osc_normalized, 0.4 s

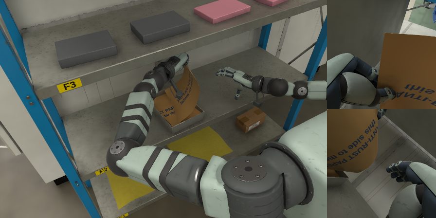R 564 -138 663, 58 33 -74, 68 30 67, 81, tips 12 -24 95, 18 102 96, 3 103 97, -10 104 94. L 635 16 793, 54 -57 -62, -12 68 -72, 0, tips 12 -31 105, 18 -42 105, 3 -39 106, -10 -38 102. Camera -69 429 1336, 66 -29 -69, -45 -89 -6

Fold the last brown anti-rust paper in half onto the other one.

[0.000, 0.000, 0.000, 0.000, 0.000, 0.000, -1.00, 0.000, 0.000, 0.000, 0.000, 0.000, 0.000, 0.000, 0.000, 0.000, 0.000, 0.000, 0.000, 0.011, -0.002, -0.011, 0.007, -0.033, 0.021, 1.00, 0.000, 0.000, 0.000, 0.000, 0.000, 0.000, 0.000, 0.000, 0.000, 0.000, 0.000, 0.000]
